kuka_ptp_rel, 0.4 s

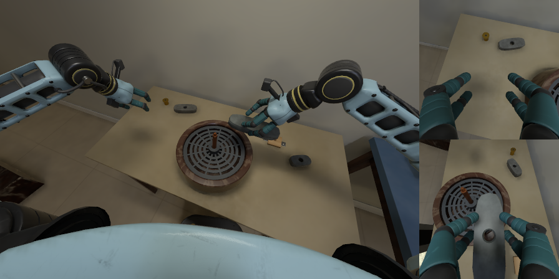R joints 68 57 -59 122 95 -71 76, 439 -88 219, 16 57 -81, 96 -27 0, 33, tips 18 -24 131, 19 25 131, -19 33 132, -19 -33 132. L joints 82 83 -75 123 -105 74 -50, 491 327 206, 48 -2 -88, -3 -100 0, 61, tips 19 39 131, 19 -38 131, -19 -39 131, -19 39 131. Torso joints 636. Base. Head 7 56. Camera 124 9 564, 55 7 -83, 12 -99 0

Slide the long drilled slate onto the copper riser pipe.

R: PTP_REL {A1 4.92, A2 -15.26, A3 -3.50, A4 -0.97, A5 -7.22, A6 -2.35, A7 13.74}
R: GRIP(33.4)
R: SET_ring({ring_x 0.0, ring_y 1.1, ring_z -1.0})
L: GRIP(61.5)
